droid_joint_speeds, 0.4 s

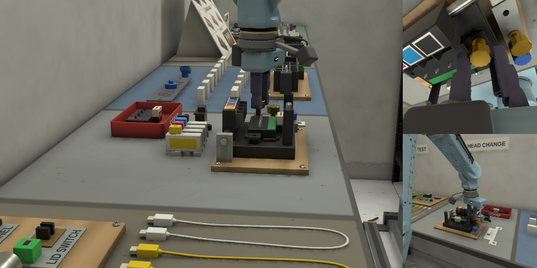R joints -14 12 -20 120 -10 57 -6, 447 -21 925, 0 0 -100, -32 -95 0, 24. Torso joints 398. Base. Camera 406 961 1141, 13 -95 -27, -99 -14 -1

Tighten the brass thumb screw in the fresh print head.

[0.28, -0.05, 0.31, 0.06, -0.09, -0.02, -1.80, 0.51, 0.000, 0.000, 0.000, 0.000]
